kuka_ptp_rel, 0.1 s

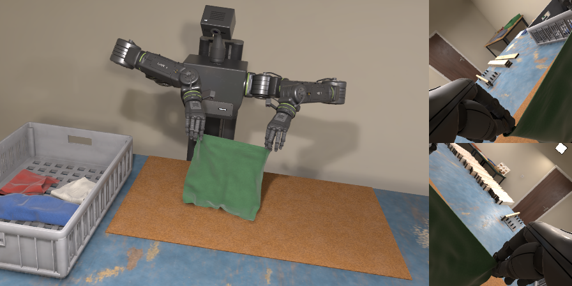R joints 118 24 -107 101 67 -55 70, 577 15 230, 23 8 -97, 91 33 24, 0, tips 9 38 105, 19 42 105, 1 42 107, -10 38 102, -23 40 92. L joints 115 65 -102 107 80 -50 30, 576 249 229, 23 -8 -97, -92 32 -24, 0, tips 13 -38 105, 21 -38 104, 6 -41 107, -11 -38 103, -24 -40 92. Torso joints 623. Base. Camera 1873 167 807, -91 -7 -41, -12 99 10

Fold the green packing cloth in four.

R: PTP_REL {A1 -0.23, A2 0.39, A3 -0.10, A4 1.98, A5 -0.64, A6 -0.78, A7 1.47}
L: PTP_REL {A1 -0.27, A2 1.11, A3 -0.15, A4 1.94, A5 -0.62, A6 -0.49, A7 0.58}
